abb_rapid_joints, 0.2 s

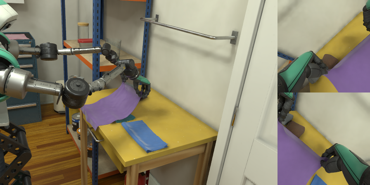R joints 78 22 -59 61 48 -65 25, 708 -131 996, 5 1 -100, 99 14 5, 0, tips 16 46 121, 22 58 126, 4 55 124, -13 52 122, -28 53 109. L joints 83 16 -66 51 51 -61 26, 725 96 1003, 6 -1 -100, -99 15 -6, 0, tips 14 -40 126, 23 -49 125, 4 -52 127, -12 -47 121, -28 -49 109. Torso joints 282. Base. Camera 63 -1183 1515, 48 79 -38, 87 -49 7
T_ROB_R: MoveAbsJ [77.5,22.1,-59.4,60.6,47.6,-65.2,25.5], vmax, fine, tool0;
T_ROB_R: g_MoveTo 0.0;
T_ROB_R: Set_thumb [16.4,46.3,121.4];
T_ROB_R: Set_index [21.6,57.6,125.7];
T_ROB_R: Set_middle [3.8,54.9,124.3];
T_ROB_R: Set_ring [-12.7,51.6,121.6];
T_ROB_R: Set_little [-27.9,53.5,109.0];
T_ROB_L: MoveAbsJ [83.2,15.9,-66.3,51.3,51.4,-61.5,26.2], vmax, fine, tool0;
T_ROB_L: g_MoveTo 0.0;
T_ROB_L: Set_thumb [13.8,-40.4,125.9];
T_ROB_L: Set_index [22.5,-48.7,125.1];
T_ROB_L: Set_middle [3.9,-51.6,126.7];
T_ROB_L: Set_ring [-12.3,-46.8,121.1];
T_ROB_L: Set_little [-27.7,-49.0,109.3];
Set_torso [281.7];
Set_base [0.0,0.0,0.0];

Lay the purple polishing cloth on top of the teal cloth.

T_ROB_R: MoveAbsJ [76.7,20.5,-59.6,56.8,46.6,-61.3,24.4], vmax, fine, tool0;
T_ROB_R: Set_thumb [16.9,54.6,118.0];
T_ROB_R: Set_index [20.5,46.8,121.5];
T_ROB_R: Set_middle [3.9,53.8,123.9];
T_ROB_L: MoveAbsJ [82.2,13.7,-66.4,46.6,50.2,-56.8,24.8], vmax, fine, tool0;
T_ROB_L: Set_thumb [16.6,-64.1,117.3];
T_ROB_L: Set_index [20.0,-38.1,121.0];
T_ROB_L: Set_middle [4.6,-43.8,122.9];
T_ROB_L: Set_ring [-12.3,-47.1,121.1];
T_ROB_L: Set_little [-27.7,-49.7,109.3];
Set_base [0.1,0.0,0.0];
